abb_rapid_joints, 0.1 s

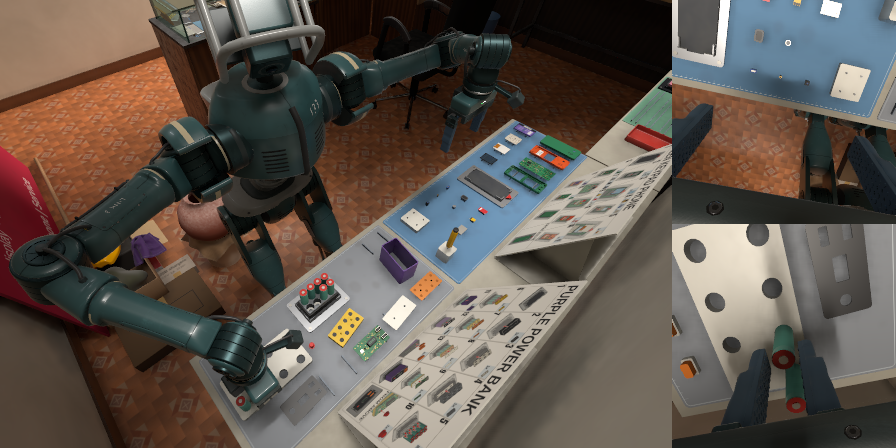R joints 115 63 -120 99 -80 80 -58, 455 -356 71, 0 0 -100, 100 0 0, 24. L joints 110 73 -79 115 -71 114 -133, 353 335 234, 0 0 -100, 0 -100 0, 110. Torso joints 398. Base. Camera 669 -351 778, -46 40 -79, 66 75 0
T_ROB_R: MoveAbsJ [114.5,63.4,-120.3,99.4,-80.3,80.5,-57.6], vmax, fine, tool0;
T_ROB_R: g_MoveTo 23.9;
T_ROB_L: MoveAbsJ [110.3,72.7,-79.3,114.5,-70.7,114.3,-133.4], vmax, fine, tool0;
T_ROB_L: g_MoveTo 110.0;
Set_torso [397.8];
Set_base [0.0,0.0,0.0];

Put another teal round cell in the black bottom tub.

T_ROB_R: g_MoveTo 8.3;
Set_base [-0.1,0.1,0.0];
